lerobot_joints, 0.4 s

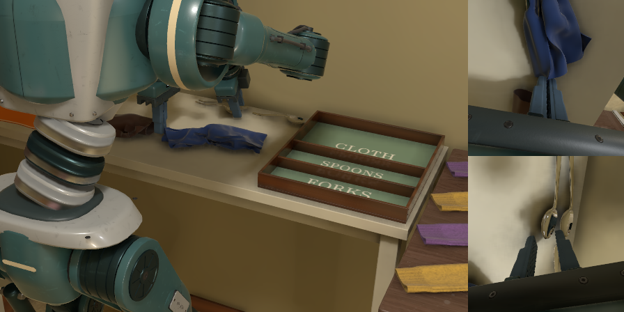R joints 67 17 -88 75 45 -72 -35, 581 -73 26, 42 -6 -91, 90 19 40, 28. L joints 70 23 -95 99 71 -81 -15, 400 45 28, -1 0 -100, -100 6 1, 2. Torso joints 376. Base. Camera -886 -650 719, 82 33 -46, 38 -93 1
{"right_j1.pos": 66.9, "right_j2.pos": 17.4, "right_j3.pos": -87.8, "right_j4.pos": 75.3, "right_j5.pos": 45.3, "right_j6.pos": -71.7, "right_j7.pos": -34.6, "right_grip.pos": 25, "left_j1.pos": 70.5, "left_j2.pos": 22.7, "left_j3.pos": -95.0, "left_j4.pos": 98.8, "left_j5.pos": 70.8, "left_j6.pos": -81.0, "left_j7.pos": -15.0, "left_grip.pos": 2, "t1.pos": 376.1, "forward.pos": 0.0, "left.pos": 0.0, "turn_left.pos": 0.0}

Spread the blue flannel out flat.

{"right_j1.pos": 67.9, "right_j2.pos": 19.8, "right_j3.pos": -87.2, "right_j4.pos": 80.8, "right_j5.pos": 45.6, "right_j6.pos": -74.7, "right_j7.pos": -33.1, "right_grip.pos": 25, "left_j1.pos": 70.5, "left_j2.pos": 22.7, "left_j3.pos": -95.0, "left_j4.pos": 98.9, "left_j5.pos": 70.8, "left_j6.pos": -81.0, "left_j7.pos": -15.1, "left_grip.pos": 0, "t1.pos": 376.1, "forward.pos": 0.0, "left.pos": 0.1, "turn_left.pos": 0.0}
